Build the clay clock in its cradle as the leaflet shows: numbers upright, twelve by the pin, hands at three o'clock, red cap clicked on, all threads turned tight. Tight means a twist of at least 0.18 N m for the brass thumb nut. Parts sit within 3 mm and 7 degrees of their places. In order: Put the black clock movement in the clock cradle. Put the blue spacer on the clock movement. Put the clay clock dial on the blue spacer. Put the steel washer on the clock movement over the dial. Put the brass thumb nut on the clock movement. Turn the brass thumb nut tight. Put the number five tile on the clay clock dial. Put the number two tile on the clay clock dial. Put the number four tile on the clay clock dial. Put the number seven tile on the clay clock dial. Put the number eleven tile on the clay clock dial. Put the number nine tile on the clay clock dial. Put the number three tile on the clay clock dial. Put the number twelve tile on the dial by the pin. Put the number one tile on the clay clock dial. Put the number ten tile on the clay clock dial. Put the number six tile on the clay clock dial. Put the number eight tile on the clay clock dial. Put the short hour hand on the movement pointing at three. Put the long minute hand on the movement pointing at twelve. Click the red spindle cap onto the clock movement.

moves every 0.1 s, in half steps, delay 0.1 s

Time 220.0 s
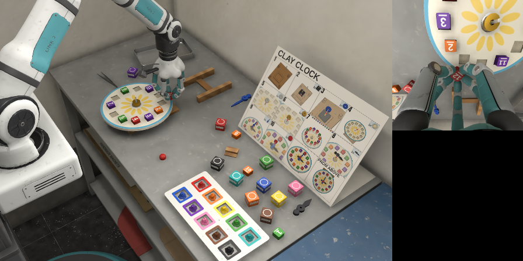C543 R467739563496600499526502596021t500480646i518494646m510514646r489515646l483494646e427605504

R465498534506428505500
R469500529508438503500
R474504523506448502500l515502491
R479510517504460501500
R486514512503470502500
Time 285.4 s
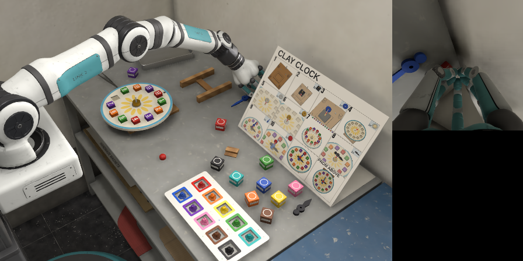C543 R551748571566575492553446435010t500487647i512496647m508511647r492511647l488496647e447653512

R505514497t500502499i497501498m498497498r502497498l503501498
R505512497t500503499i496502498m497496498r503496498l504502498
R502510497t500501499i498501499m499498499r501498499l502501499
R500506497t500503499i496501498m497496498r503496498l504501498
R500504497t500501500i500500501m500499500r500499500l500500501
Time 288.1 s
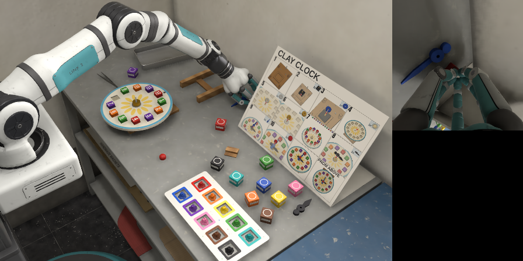C543 R542752565566574492553446435008t500489646i511497647m507510647r493510647l489497647e445643512

R488504493
hold
hold
hold
R498486496502504504500
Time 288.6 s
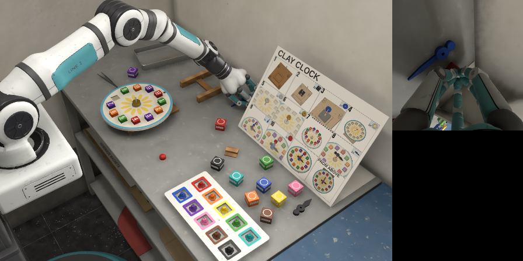C543 R540752565566575492553446435008t500490646i511497647m507510647r493510647l489497647e444641512

R500470497504510508500
R502462501506520515500t500499501
R500468503508530522500t500502499
R499480504507534523500
R499490504504530521500t500502499
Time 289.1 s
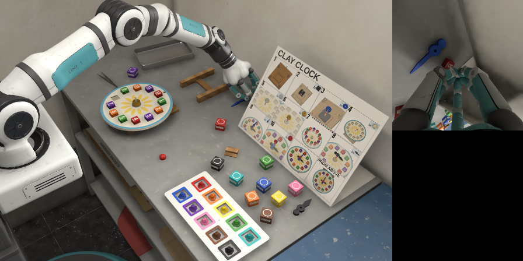C543 R540746565554583486547456424009t500487648i511496647m507510647r492510647l489496647e445641511

R498496503503524515500
R497496500503518512500
R500496497502510507500
hold
hold
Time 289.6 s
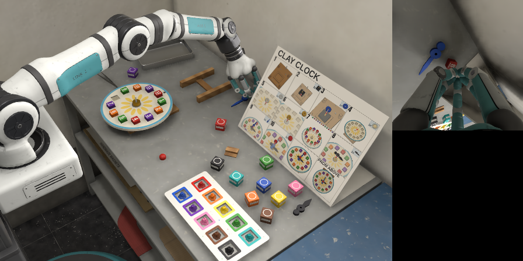C543 R540745566541589479538463415009t500487647i511496647m507510647r492510647l489496647e447652511

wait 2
R510508497
R517518498
R515522497
R507516495
R502514494
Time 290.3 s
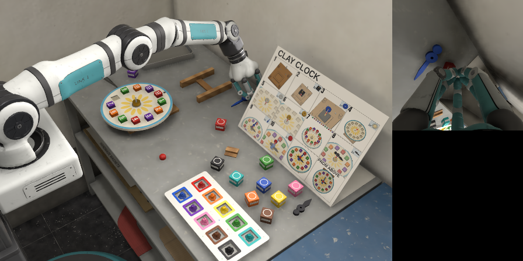C543 R543749566541589479538463415009t500487647i511496647m507510647r492510647l489496647e448660511

R501512496
R501512496
R500506497
R498506496
R497506495
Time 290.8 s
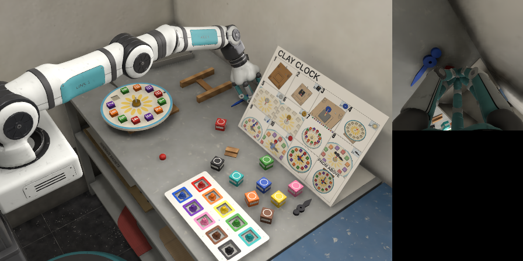C543 R543752566542589480538463415008t500489647i511497647m507510647r492510647l488496647e448666510

R497506495
hold
hold
R492506491
R486506489l501499500
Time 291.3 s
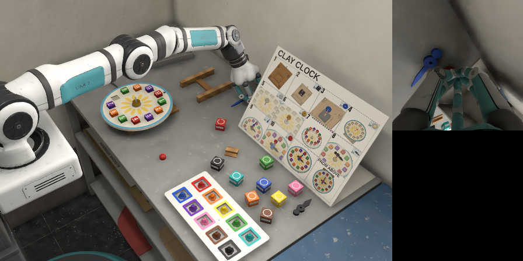C543 R543752566542589480538463415007t500490646i511497647m507510647r493510647l489497647e448666510

R483504486
R480504487
R482504488t500498501
R482504488
R483504486t500498501
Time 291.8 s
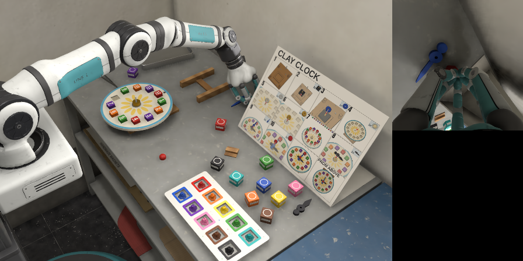C543 R540752564542588480538463415007t500490646i511497647m507510647r493510647l489497647e447655511

R483504486
R482504488t500498501
R482506488
R482506488t500497501
R483504486
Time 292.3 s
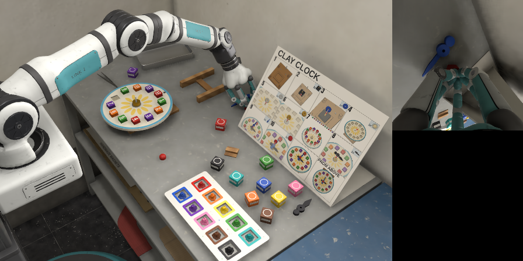C543 R536752562542588480538463415008t500490646i511497647m507510647r493510647l489497647e446648511

R483504486
R483504486t500497502
R482504488
R483504489
R489506491
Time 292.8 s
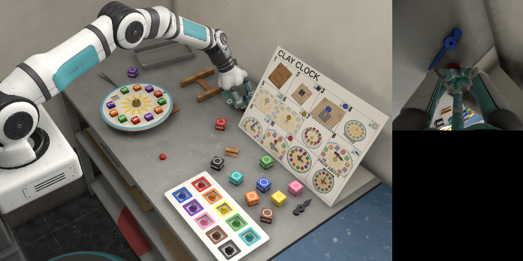C543 R532752560542588480538463415008t500489646i511497647m507510647r493510647l489497647e445642511

hold
hold
hold
R498492496499500502500
R498478496500500503500t500496502
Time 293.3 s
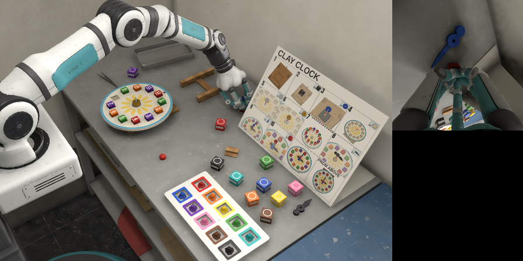C543 R531752560542589480538463415008t500490646i511497647m507510647r493510647l489497647e445641511

R500466500504500508500t500498501
R499462502507500513500t500501499
R500472503508500516500t500502499
R500484503507500513500t500502499
R499496502505500509500
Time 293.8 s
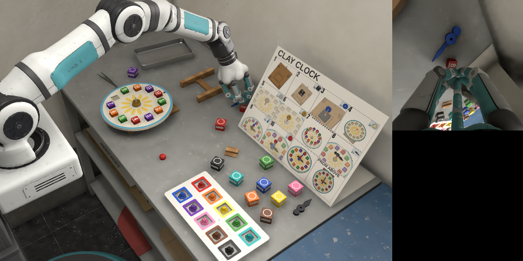C543 R531745560534592483541469414009t500487647i511496647m507510647r492510647l489496647e446637509

hold
hold
hold
hold
R505504497
R511508499
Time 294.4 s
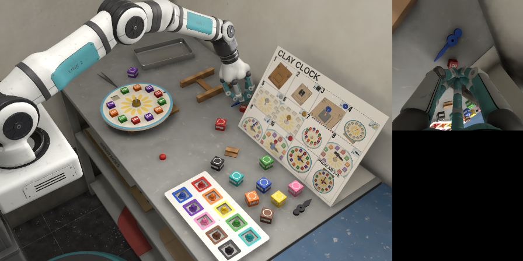C543 R531745561530594485542473414009t500488647i511496647m507510647r492510647l489496647e447638508

R513510500
R511510499
R507512498
R505514497
R502516497
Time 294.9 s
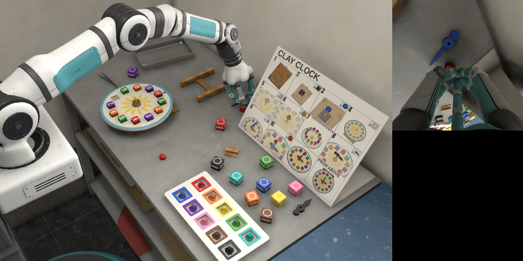C543 R534748561530594485542473414009t500488647i511496647m507510647r492510647l489496647e448643508

R502514497
R500510497
R498508496
R500506497
R500506497
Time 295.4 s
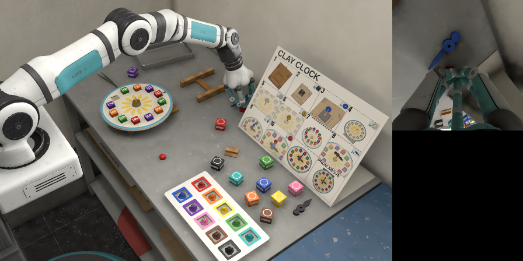C543 R534752561530594485542473414008t500488647i511497647m507510647r492510647l489496647e449646508

R498506496
hold
hold
R491506493
R483506489
R480504487
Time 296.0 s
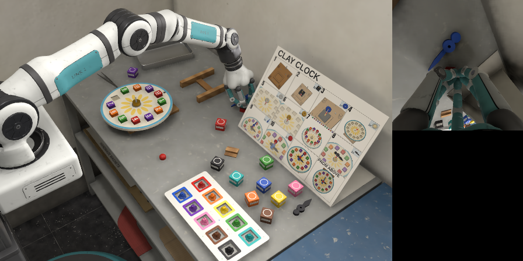C543 R534752561530594485542473414008t500490646i511497647m507510647r493510647l489497647e449646508

R480504487
R482504488t500499501
R482504488
R482504488
R479504488t500499501
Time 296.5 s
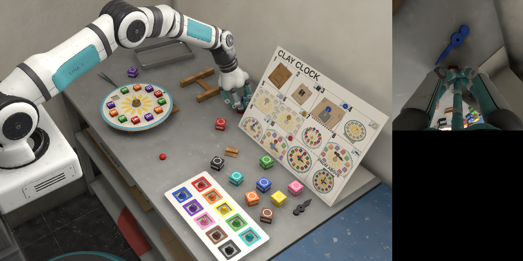C543 R529752559530594485542473414008t500490646i511497647m507510647r493510647l489497647e447640508

R479504488
R482504488
R482504488t500498501
R480504489
R480504489
